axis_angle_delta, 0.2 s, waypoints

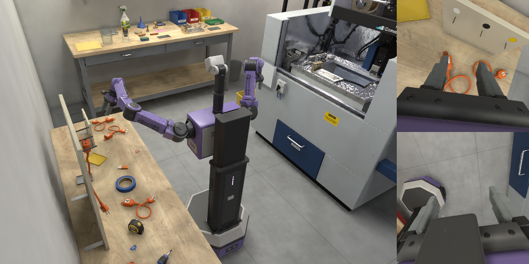R 416 -568 170, 0 0 -100, 0 -100 0, 94. L 567 558 194, -6 57 -82, 97 24 9, 52. Base. Camera -1183 806 1240, 71 -39 -59, -47 -88 2

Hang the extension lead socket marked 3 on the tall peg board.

right position: 0.0 0.0 0.0
left position: -1.4 -1.6 -6.5; rotation: -0.63 0.00 0.78 21.1
base: 0.1 0.0 0.1
